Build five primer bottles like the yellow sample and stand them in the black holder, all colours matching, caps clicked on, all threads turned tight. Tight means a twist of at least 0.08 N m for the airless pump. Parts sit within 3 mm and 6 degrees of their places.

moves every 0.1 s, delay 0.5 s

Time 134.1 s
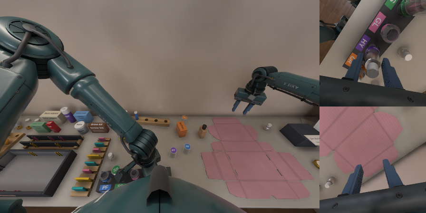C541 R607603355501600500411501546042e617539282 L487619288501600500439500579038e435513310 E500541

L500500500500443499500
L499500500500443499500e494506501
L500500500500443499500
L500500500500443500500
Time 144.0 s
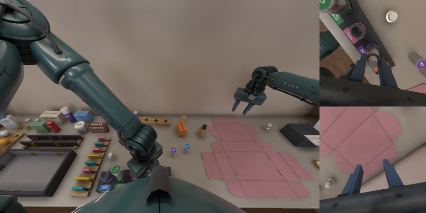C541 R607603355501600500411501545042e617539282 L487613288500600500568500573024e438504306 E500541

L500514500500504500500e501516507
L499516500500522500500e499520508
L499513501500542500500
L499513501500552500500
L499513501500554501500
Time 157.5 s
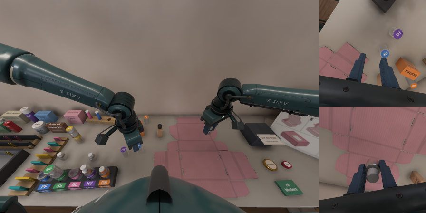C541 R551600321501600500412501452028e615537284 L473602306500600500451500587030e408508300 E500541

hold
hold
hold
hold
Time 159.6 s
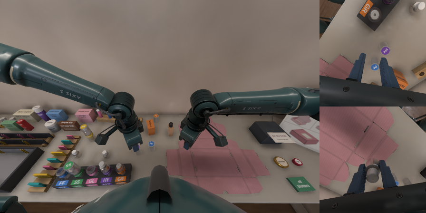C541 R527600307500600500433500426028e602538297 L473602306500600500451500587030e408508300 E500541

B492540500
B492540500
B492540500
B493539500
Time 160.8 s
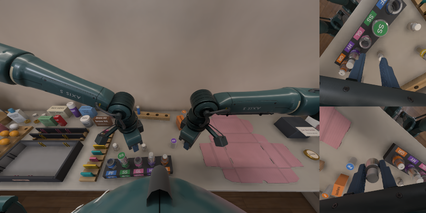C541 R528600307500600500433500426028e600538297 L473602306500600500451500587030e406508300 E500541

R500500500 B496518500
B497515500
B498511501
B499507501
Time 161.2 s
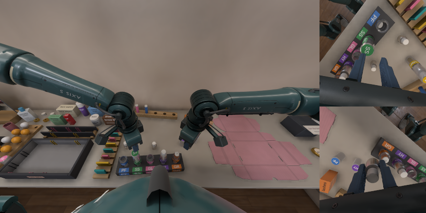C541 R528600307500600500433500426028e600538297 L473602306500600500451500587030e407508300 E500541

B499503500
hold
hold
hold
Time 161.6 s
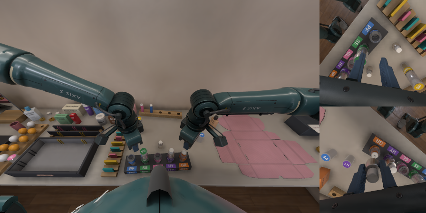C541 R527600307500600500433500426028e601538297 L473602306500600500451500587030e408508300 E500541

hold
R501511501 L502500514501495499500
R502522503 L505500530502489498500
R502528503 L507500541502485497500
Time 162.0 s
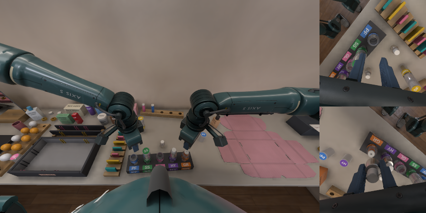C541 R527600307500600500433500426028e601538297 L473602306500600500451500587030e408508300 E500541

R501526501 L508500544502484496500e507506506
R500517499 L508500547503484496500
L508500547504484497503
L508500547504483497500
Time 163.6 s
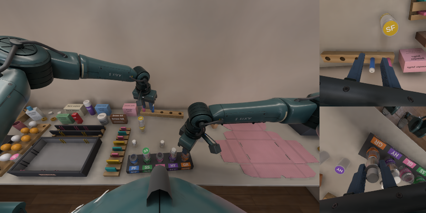C541 R528612308500600500433500426028e601544297 L484602367506598518405500532033e427521311 E500541

L500519506503491500500
L500513502
L500505500501499500500
hold
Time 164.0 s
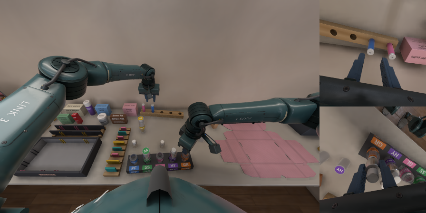C541 R528612308500600500433500426028e601544297 L487605386502597526400500505033e444533314 E500541

hold
R501503499
R502506498
R501509498
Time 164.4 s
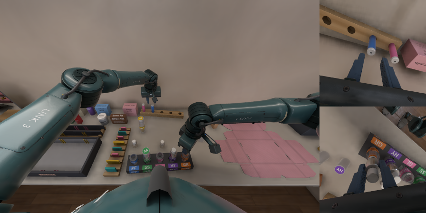C541 R528612308500600500433500426028e601544297 L488612389499596529400500494033e447537314 E500541

R501510499
R500509500
R500505500
R500503500
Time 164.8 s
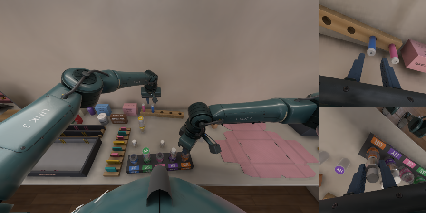C541 R528613307500600500433500426028e601545297 L487612389499596529400500494033e447537314 E500541

R500502500
R500502500
R500502500
R500504500
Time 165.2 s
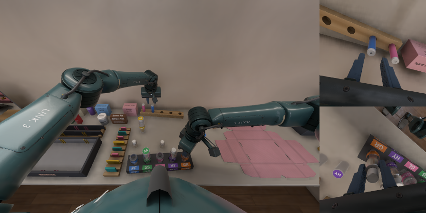C541 R528617307500600500433500426028e601547297 L487612389499596529400500495033e447537314 E500541

R500507500
hold
hold
R501505499499522500500
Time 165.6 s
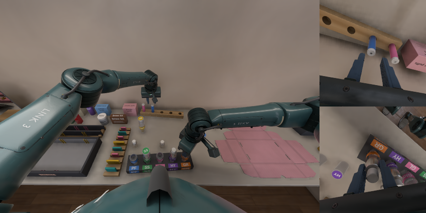C541 R528617307500600500433500426028e601547297 L487612389499596529400500495033e447537314 E500541

R501504499498545500500
R500502500499556501500 L500500501
R499502500500557501500
R499502500500557500500e500506499
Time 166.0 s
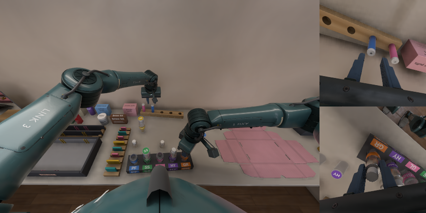C541 R528618307500600501433501426028e601547297 L487612389499596529400500495033e447537314 E500541

R500503501500558500500
R500503501500557500500
R500503501500558500500
R500503501500558500500
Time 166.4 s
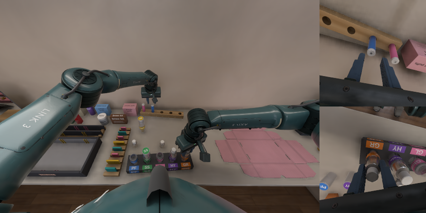C541 R528618307500600499403500477028e602551296 L487612389499596529400500495033e447537314 E500541

R501503501500557500500
R501503501500558500500
R501503501500557500500
R502503501500558499500e500507498
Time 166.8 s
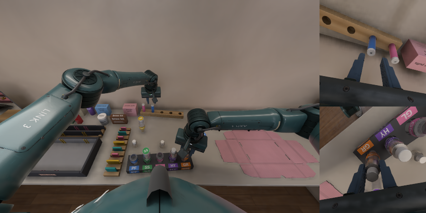C541 R528618307500600499417500556028e602554295 L487612389499596529400500495033e447537314 E500541

R502503500500558499500
R501503500500557499500
R501503500500558500500
R502503500499557500500
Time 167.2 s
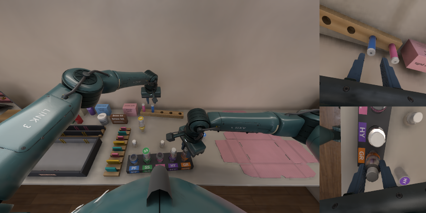C541 R528618307499600499484500599028e602558294 L487612389499596529400500495033e447537314 E500541

R502504499499557500500
R502504499499558500500
R501504499499558500500e499509497
R501504499499558500500
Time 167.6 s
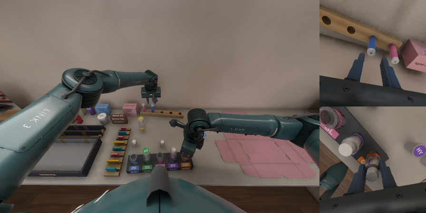C541 R528618307500600500561500579028e602561293 L487612389499596529400500495033e447537314 E500541

R501504499499558500500
R501504498498557500500
R501504498498558500500
R500504498499558500500
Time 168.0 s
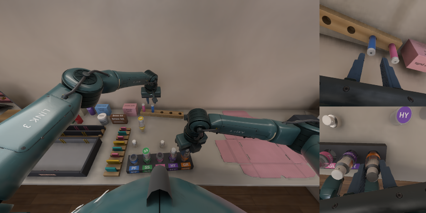C541 R528618308499600501600501510028e602565291 L487612389499596529400500495033e447537314 E500541

R500504498499553500510
R500504499499534501500
R500503500500514501500
R500500500
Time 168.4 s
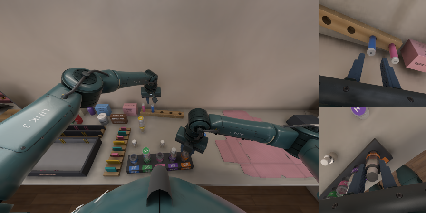C541 R528618308500600501581501442028e601568290 L487611389499596529400500495033e447537314 E500541

R500499500500496500500
R500499500500478499500
R499499500500459499500
R499499500500448500500e502486506
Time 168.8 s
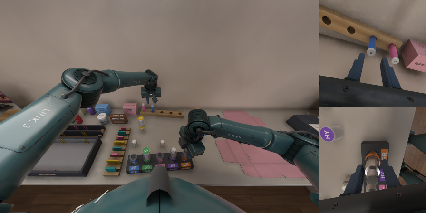C541 R529619307500600500523500403038e600574287 L487611389499596529400500495033e447537314 E500541

R499500500500446500500
R500500500500446500500
R500500500500446499500
R501500500500445499500
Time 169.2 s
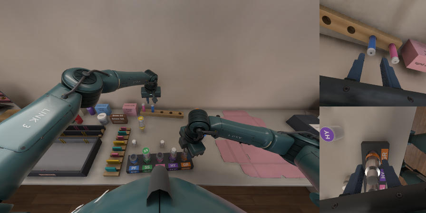C541 R529619307500600500542500409038e600572288 L487611389499596529400500495033e447537314 E500541

R500500500500446500500
R500500500500446500500
R500500500500446500500
R500500499500445500500e501488504
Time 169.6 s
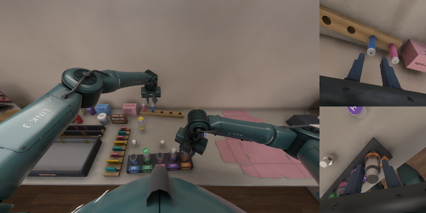C541 R528619307500600500593500464038e601567290 L487612389499596529400500495033e447537314 E500541

R500500500500446500500
R500500500500446500500
R500500500500446500500
R500500500500446500500
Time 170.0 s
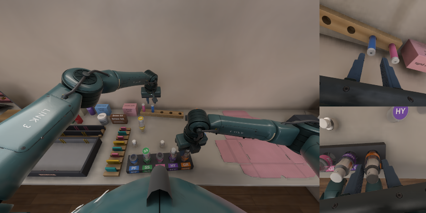C541 R528619307500600500595500531038e602564291 L487612389499596529400500495033e447537314 E500541

R500500500501446499500
R500500500501446499500
R500500500500446500500
R500500500500446500500e500489503
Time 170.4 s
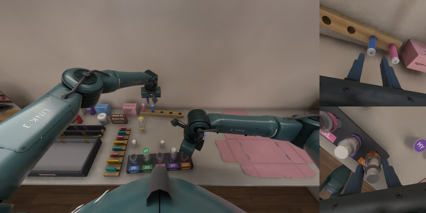C541 R528619307500600500536500593038e602559293 L487612389499596529400500495033e447537314 E500541

R500500500500446500500
R500500500500445499500
R500500500500446499500
R500500500500446500500
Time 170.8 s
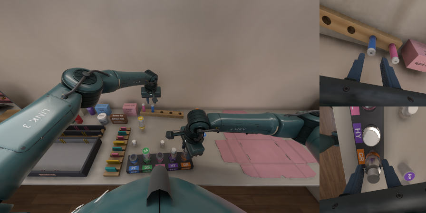C541 R528619307500600500469500595038e602557294 L487612389499596529400500495033e447537314 E500541

R500500500500446500500
R500500500500447500500
R500500500500450499500
R500500500500467499500e498492503
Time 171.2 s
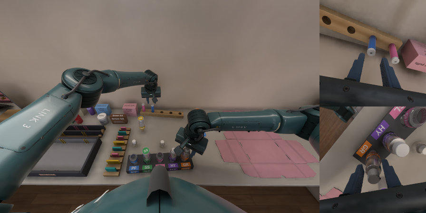C541 R528619307500600500407500537038e602552296 L487611389499596529400500495033e447537314 E500541

R500500500500487500500
hold
R500500500500500500484
hold
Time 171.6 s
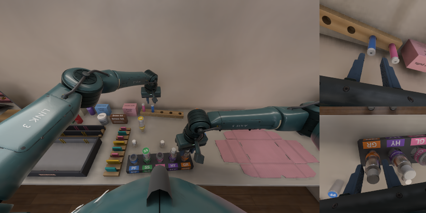C541 R528619307500600500408500461038e601549296 L487611389499596529400500495033e447537314 E500541

hold
hold
hold
R500500500500500500492
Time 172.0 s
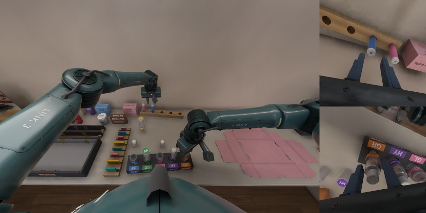C541 R528619307500600500418500443038e601548297 L487612389499596529400500495033e447537314 E500541

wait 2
R500501500
R500503501500504500500
R500503501500522500500
R500503500500542500500
R500503500500552500500
R501503500500555500500
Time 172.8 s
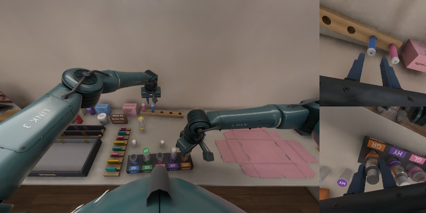C541 R528619307500600500418500443028e601548297 L487612389499596529400500495033e447537314 E500541

R501503500500554501500
R501503500500554501500
R501503500500555500500
R500503500500556500500e501507498
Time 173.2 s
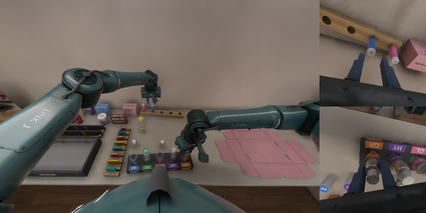C541 R528619307500600500402500480028e601551296 L487612389499596529400500495033e447537314 E500541

R500503500500555500500
R501503500499554500500
R501503500499556501500
R501503500500555500500
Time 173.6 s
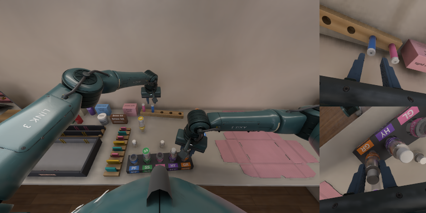C541 R528619307500600500416500554028e602555295 L487612389499596529400500495033e447537314 E500541

R501503500500555500500
R501503500500555500500
R501503500500556500500e500508497
R500503499500555500500
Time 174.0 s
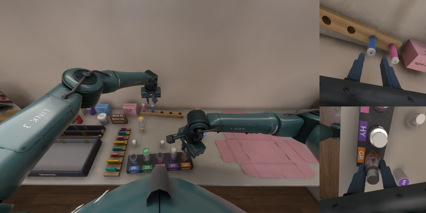C541 R528620307500600500478500598028e602558294 L487612389499596529400500495033e447537314 E500541

R500503499500555501500
R500503500500555501500
R500503500499555501500
R500503500499555501500
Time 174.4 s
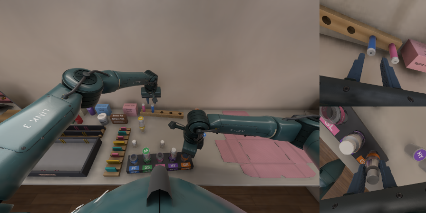C541 R528620307500600500554500584028e602562293 L487612389499596529400500495033e447537314 E500541

R500503499500554501500
R500503499500555501500e499509496
R500503500500555501500
R500503500499555501500
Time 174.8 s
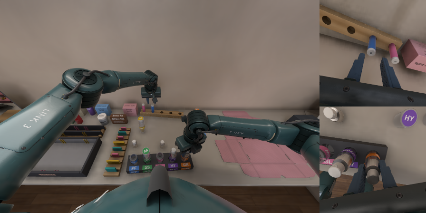C541 R528620307500600500598500522028e601566291 L487612389499596529400500495033e447537314 E500541

R500503500500555500500
R499503500500551500510
R500503500500534500508
hold
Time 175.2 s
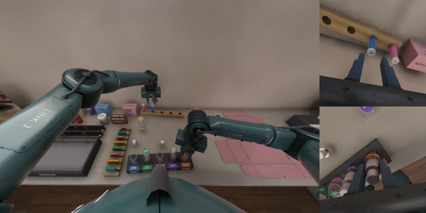C541 R528620307500600500585500447028e601570289 L487612389499596529400500495033e447537314 E500541

R500500500
R500498499
R500488499
R500479500500496500500
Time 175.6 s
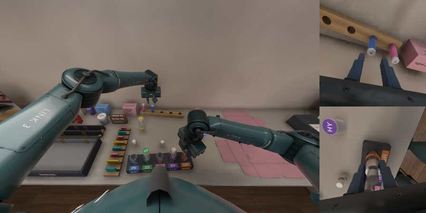C541 R528620307500600500527500404037e600574287 L487612389499596529400500495033e447537314 E500541

R499484500500477500500
R499493500500457500500
R500499500500446500500
R501500500500445500489
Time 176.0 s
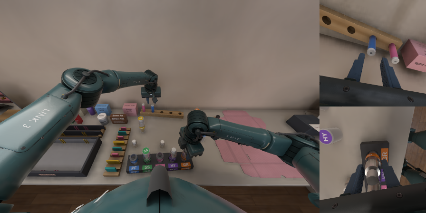C541 R528620307500600500522500403036e600574288 L487612389499596529400500495033e447537314 E500541

R500500500500444500500e503487504
R500501500500444500500
R500500501501443500500
R500500500500443499500
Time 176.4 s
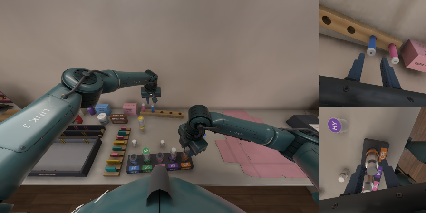C541 R528614307500600500560500420036e600570290 L487612389499596529400500495033e447537314 E500541

R500500500500444499500
R500500500500444500500
R500500500500444500500
R500500500500444500500
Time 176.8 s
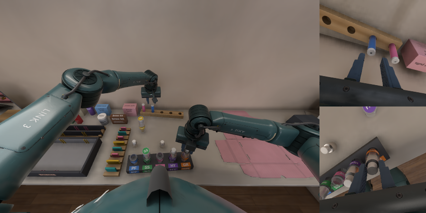C541 R528614307500600500599500488025e602565291 L487612389499596529400500495033e447537314 E500541

R500500500500443500500
R500500500500444500500e501489503
R500500500500444500500
R500500500501444500500
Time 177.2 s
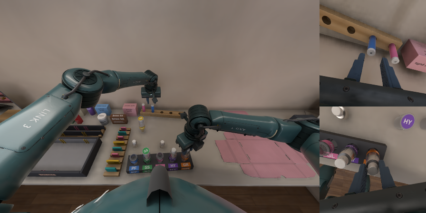C541 R528614307500600500577500564025e602562292 L487612389499596529400500495033e447537314 E500541

R500500500500444500500
R500500500500443499500
R500500500500444499500
R500500500500443500500
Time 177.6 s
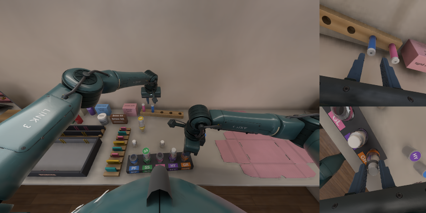C541 R528614307500600500516500599025e602559293 L487612389499596529400500495033e447537314 E500541

R500500500500444500500
R500500500500444500500e499489503
R500500500500444500500
R500500500500444500500
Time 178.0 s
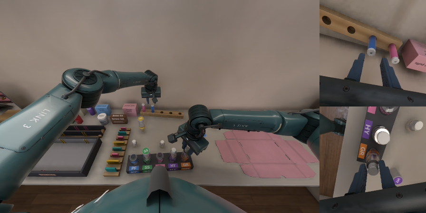C541 R528614307500600500432500573025e602555295 L487612389499596529400500495033e447537314 E500541

R500500500500443500500
R500500500500444499500
R500500500501444499500
R500500500501447500500
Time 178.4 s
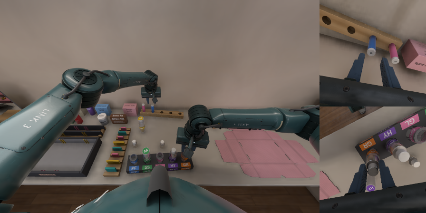C541 R528614307500600500400500501025e602551295 L487612389499596529400500495033e447537314 E500541

R500500500500466500500
hold
R500500500500498500500
hold
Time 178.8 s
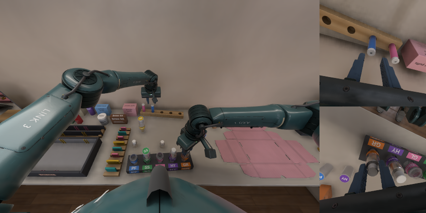C541 R528614307500600500431500428025e602549296 L487612389499596529400500495033e447537314 E500541

hold
R500500500500501500488
hold
R500500500500500500500
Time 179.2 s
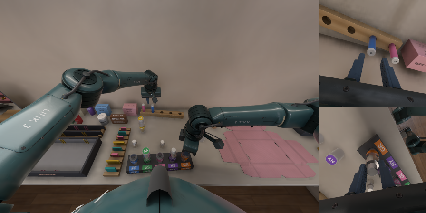C541 R528614307500600500465500406025e602548296 L487612389499596529400500495033e447537314 E500541

hold
R500501500
R500508500500500500494
R500514501500504500500
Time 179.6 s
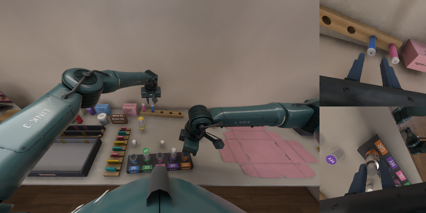C541 R528614307500600500465500406025e602548296 L487612389499596529400500495033e447537314 E500541

R500515500500523500500
R501515499499544500500
R502515499499554500500
R502514499499557501500e501511497
R501514499499558501500
